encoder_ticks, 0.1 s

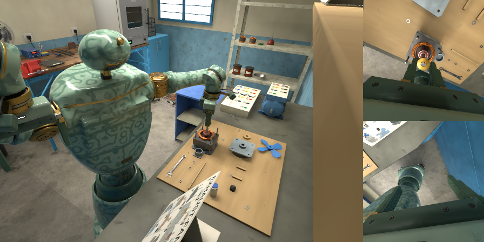R joints 154 64 -93 122 -105 147 -172, 318 -278 316, 0 0 -100, 0 -100 0, 110. L joints 100 76 -65 133 -126 137 39, 361 317 158, 0 1 -100, 51 -86 -1, 30. Torso joints 239. Base. Camera 777 -272 633, -59 59 -56, 69 72 3
3799,2772,993,3439,856,3725,88,110,3190,2910,1305,3562,617,3603,2488,30,239,0,0,2048

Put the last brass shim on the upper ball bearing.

3799,2772,992,3439,856,3726,88,110,3150,2922,1304,3579,617,3555,2516,25,239,0,0,2048
